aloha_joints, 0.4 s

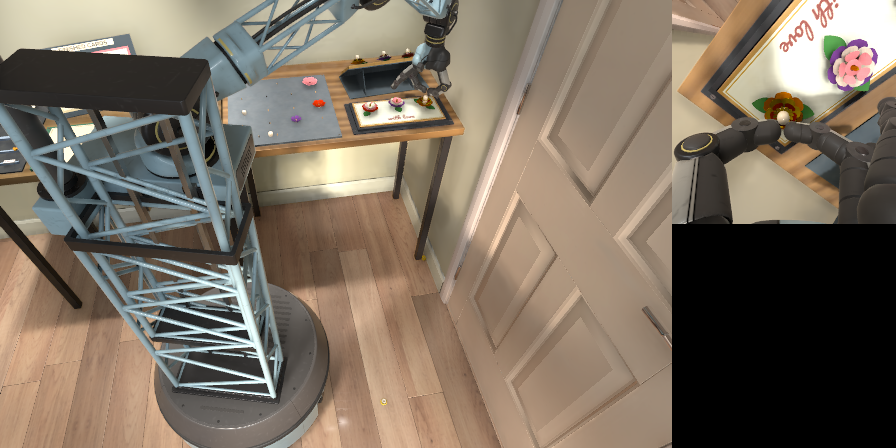R joints 52 67 24 61 -27 57 -86, 725 -566 868, 0 -1 -100, 51 86 0, 2, tips 0 -15 156, 30 111 168, 0 10 158, -30 113 167. Torso joints 562. Camera -615 -398 1691, 65 7 -75, 11 -99 0
[0.903, 1.168, 0.419, 1.059, -0.466, 0.993, -1.506, 0.01, 0.000, -0.015, 0.156, 0.030, 0.111, 0.168, 0.000, 0.010, 0.158, -0.030, 0.113, 0.167, 0.562]

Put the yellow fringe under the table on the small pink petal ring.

[0.999, 1.054, 0.417, 1.255, -0.461, 0.918, -1.533, 0.19, 0.000, -0.028, 0.159, 0.030, 0.122, 0.159, 0.000, 0.025, 0.160, -0.030, 0.125, 0.156, 0.562]
